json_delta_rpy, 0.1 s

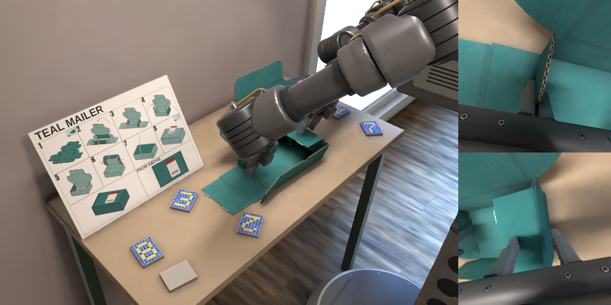R 426 -29 89, 29 18 -94, -6 -98 -20, 55. L 483 178 18, 28 -3 -96, -13 -99 0, 3. Camera -103 973 875, 50 -60 -62, -76 -65 0

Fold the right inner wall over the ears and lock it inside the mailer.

{"left": {"rotation": {"roll": 0.0, "pitch": 0.2, "yaw": 0.1}, "grip": 0.16}}
